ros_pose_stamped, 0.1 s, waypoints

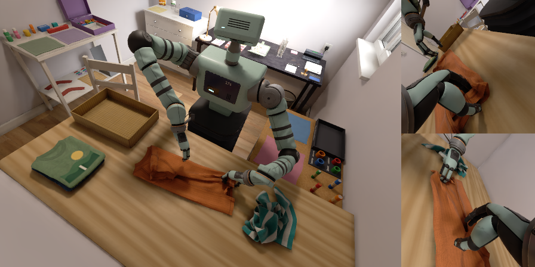R 444 14 92, 0 0 -100, 64 77 0, 40, tips 13 13 105, 18 66 105, 3 66 105. L 413 256 18, 0 0 -100, -8 100 0, 37, tips 13 -14 105, 18 -65 105, 3 -64 105. Base. Camera 873 245 794, -62 -24 -75, -49 86 12
right_pose: {position: {x: 0.4442, y: 0.0141, z: 0.0923}, orientation: {x: 0.341, y: 0.940, z: 0.000, w: 0.001}}
right_gripper: {position: 0.0402}
right_thumb: {thumb_x: 0.0126, thumb_y: 0.0130, thumb_z: 0.1045}
right_index: {index_x: 0.0177, index_y: 0.0657, index_z: 0.1054}
right_middle: {middle_x: 0.0034, middle_y: 0.0658, middle_z: 0.1052}
left_pose: {position: {x: 0.4128, y: 0.2562, z: 0.0179}, orientation: {x: 0.039, y: -0.999, z: 0.001, w: 0.001}}
left_gripper: {position: 0.0374}
left_thumb: {thumb_x: 0.0128, thumb_y: -0.0145, thumb_z: 0.1047}
left_index: {index_x: 0.0176, index_y: -0.0649, index_z: 0.1052}
left_middle: {middle_x: 0.0033, middle_y: -0.0642, middle_z: 0.1052}
base: {forward: 0.0000, left: 0.0000, turn_left: 0.000}

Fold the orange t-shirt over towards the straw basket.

right_pose: {position: {x: 0.4445, y: 0.0144, z: 0.0922}, orientation: {x: 0.347, y: 0.938, z: -0.001, w: -0.001}}
right_gripper: {position: 0.0409}
right_thumb: {thumb_x: 0.0126, thumb_y: 0.0121, thumb_z: 0.1053}
right_index: {index_x: 0.0178, index_y: 0.0652, index_z: 0.1054}
left_pose: {position: {x: 0.4127, y: 0.2562, z: 0.0205}, orientation: {x: 0.039, y: -0.999, z: 0.001, w: 0.001}}
left_gripper: {position: 0.0373}
left_thumb: {thumb_x: 0.0129, thumb_y: -0.0143, thumb_z: 0.1047}
left_index: {index_x: 0.0176, index_y: -0.0654, index_z: 0.1053}
left_middle: {middle_x: 0.0034, middle_y: -0.0637, middle_z: 0.1053}
base: {forward: 0.0001, left: 0.0008, turn_left: 0.000}
